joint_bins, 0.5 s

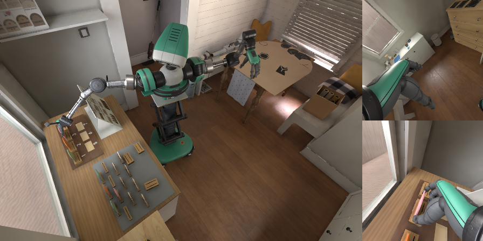R joints 63 110 -118 55 85 -52 137, -76 -882 121, 7 -37 -93, -99 -17 -1, 49, tips 15 3 124, 15 91 125, 6 44 66, -10 41 60, -21 40 54. L joints 123 76 -59 100 93 -115 23, 343 392 591, 0 0 -100, -100 0 0, 96, tips 15 12 123, 21 -106 124, 4 -106 125, -13 -107 122, -28 -104 102. Torso joints 342. Base. Camera 973 -466 1268, -52 32 -79, 45 89 6

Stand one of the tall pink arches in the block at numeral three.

129 125 122 126 130 131 129 91 128 128 128 128 128 128 128 128 128 128 128 128 128 128 128 128 128 128 128 128 128 128 255 128 128 128 128 128 128 128 128 128 128 128 128 128 128 128 128 128 128 128
